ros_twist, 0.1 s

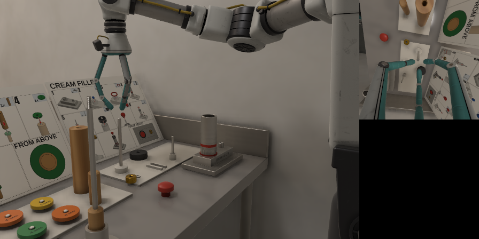R 673 -261 210, 0 0 -100, 95 -32 0, 28, tips 0 -20 199, 18 10 200, -17 10 200. Base. Camera 1 391 371, 56 -80 -22, -82 -57 0

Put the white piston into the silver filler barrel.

twist: {linear: {x: -0.005, y: 0.003, z: -0.037}, angular: {x: 0.00, y: 0.00, z: 0.00}}
gripper: {position: 0.028}
thumb: {thumb_x: 0.000, thumb_y: 0.000, thumb_z: 0.000}
index: {index_x: 0.000, index_y: 0.000, index_z: 0.000}
middle: {middle_x: 0.000, middle_y: 0.000, middle_z: 0.000}
cmd_vel: {linear: {x: 0.000, y: 0.000}, angular: {z: 0.00}}
